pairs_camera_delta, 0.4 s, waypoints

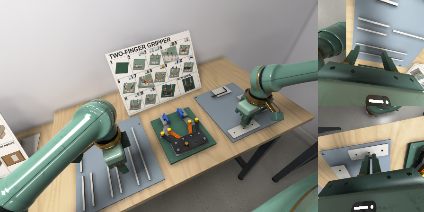R 336 64 593, 10 69 72, -90 38 -23, 8. L -118 171 486, 10 69 72, -38 -64 67, 64. Base. Camera 556, -10 -69 -72

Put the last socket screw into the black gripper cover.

R: position x=-65 y=+12 z=-19 rotation rx=-3.5 ry=-23.3 rz=-24.6 grip=-8 | L: position x=+0 y=+0 z=+0 | base forward=+0 left=+0 turn_left=+0.0
